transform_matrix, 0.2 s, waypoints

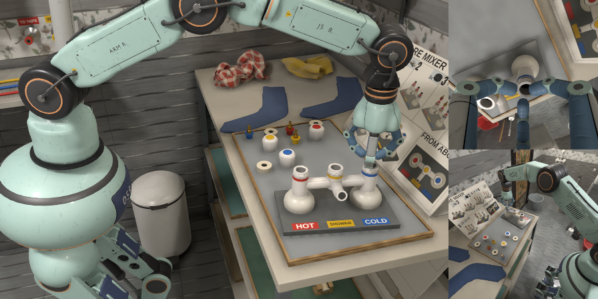R 643 -83 132, 0 1 -100, 65 -76 -1, 20, tips 0 -18 132, 16 9 131, -16 9 131. Base. Camera 366 -806 645, -4 84 -54, 100 1 -6
matrix: 0.762 0.647 0.002 0.643 0.647 -0.762 0.009 -0.083 0.008 -0.005 -1.000 0.132; gripper: 0.020; thumb: 0.000 -0.018 0.132; index: 0.016 0.009 0.131; middle: -0.016 0.009 0.131
base: 0.000 0.000 0.000

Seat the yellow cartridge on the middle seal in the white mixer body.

matrix: 0.688 0.726 0.002 0.628 0.726 -0.688 0.009 -0.048 0.008 -0.005 -1.000 0.137; gripper: 0.022; thumb: 0.000 -0.019 0.132; index: 0.016 0.009 0.132; middle: -0.017 0.010 0.132
